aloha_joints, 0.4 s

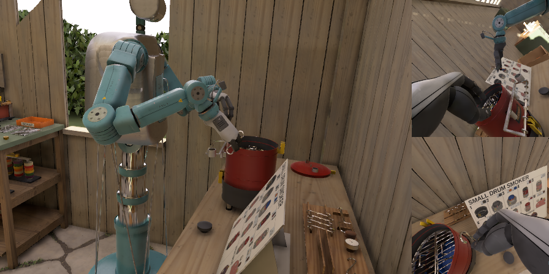R joints -9 52 22 124 58 -77 92, 416 -373 1097, 33 69 -65, 55 -70 -46, 1, tips 15 38 124, 22 54 126, 4 55 125. L joints 33 10 -51 118 28 -59 8, 392 -114 1115, 25 -43 -87, -44 75 -50, 21, tips 15 -29 125, 21 -64 125, 4 -65 125. Torso joints 440. Base. Camera 318 -1401 1401, 0 96 -27, 100 1 6
[0.578, 0.181, -0.890, 2.062, 0.488, -1.023, 0.144, 0.22, 0.015, -0.029, 0.125, 0.021, -0.064, 0.125, 0.004, -0.065, 0.125, -0.160, 0.905, 0.375, 2.163, 1.012, -1.346, 1.600, 0.01, 0.015, 0.038, 0.124, 0.022, 0.054, 0.126, 0.004, 0.055, 0.125, 0.440, 0.000, 0.000, 0.000]

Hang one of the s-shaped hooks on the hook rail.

[0.578, 0.181, -0.891, 2.062, 0.487, -1.024, 0.144, 0.21, 0.015, -0.029, 0.124, 0.021, -0.064, 0.125, 0.004, -0.065, 0.125, -0.483, 0.557, 0.599, 2.052, 1.298, -1.058, 1.071, 0.00, 0.016, 0.043, 0.123, 0.021, 0.051, 0.125, 0.004, 0.054, 0.125, 0.440, 0.000, 0.000, 0.000]
